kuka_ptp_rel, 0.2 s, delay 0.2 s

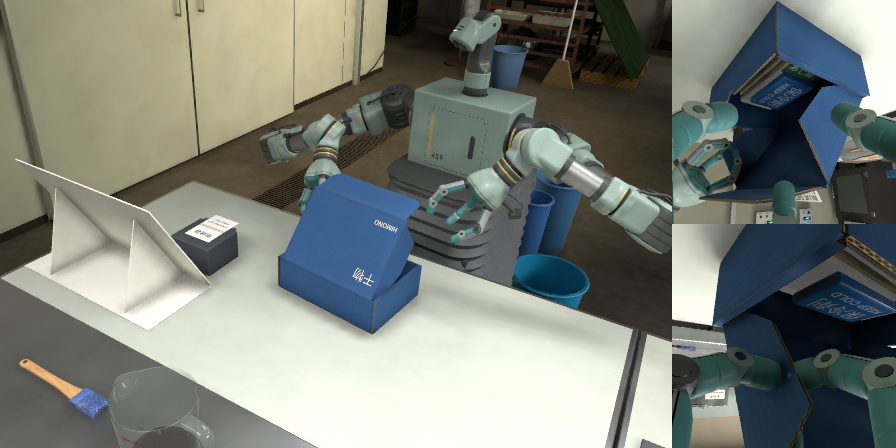R joints 57 48 -47 137 -157 94 130, 502 -129 138, 66 44 -61, -26 90 36, 3, tips 0 -11 132, 7 6 133, -3 7 133. L joints 78 60 -52 138 -118 90 118, 416 154 200, 41 -52 -75, 48 82 -31, 73, tips 0 44 147, 38 -22 147, -39 -23 147. Torso joints 261. Base. Camera 1439 616 803, -70 -52 -49, -61 79 4

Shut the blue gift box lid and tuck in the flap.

R: GRIP(0.0)
L: PTP_REL {A1 10.45, A2 -8.36, A3 -4.83, A4 -2.18, A5 -1.56, A6 7.24, A7 -7.41}
